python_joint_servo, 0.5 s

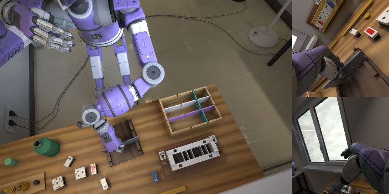R joints 124 36 -34 128 -102 71 -90, 383 36 548, 1 85 -53, 89 23 39, 96, tips 15 -12 123, 21 106 124, 4 106 125, -13 107 122. L joints 101 16 -80 86 29 -101 70, 595 71 65, -8 32 -95, -97 -25 0, 0, tips 15 -39 125, 24 -53 126, 7 -54 125, -10 -41 60. Torso joints 343. Base. Camera 777 210 896, -44 1 -90, 12 99 -4
right.servo_j([2.158, 0.626, -0.594, 2.229, -1.788, 1.237, -1.563])
right.gripper.move(0.096)
right.move_thumb(0.015, -0.012, 0.123)
right.move_index(0.021, 0.106, 0.124)
right.move_middle(0.004, 0.106, 0.125)
right.move_ring(-0.013, 0.107, 0.122)
left.servo_j([1.757, 0.286, -1.402, 1.494, 0.503, -1.758, 1.230])
left.gripper.move(0.000)
left.move_thumb(0.015, -0.039, 0.125)
left.move_index(0.024, -0.053, 0.126)
left.move_middle(0.007, -0.054, 0.125)
left.move_ring(-0.010, -0.041, 0.060)
torso.move(0.343)
base.move(0.000, 0.000, 0.000)

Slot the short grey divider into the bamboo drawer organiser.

right.servo_j([2.163, 0.624, -0.594, 2.227, -1.787, 1.239, -1.563])
left.servo_j([1.865, 0.298, -1.359, 1.552, 0.595, -1.855, 1.196])
left.move_thumb(0.016, -0.046, 0.123)
left.move_index(0.022, -0.047, 0.124)
left.move_middle(0.006, -0.053, 0.125)
left.move_ring(-0.010, -0.042, 0.059)
torso.move(0.341)
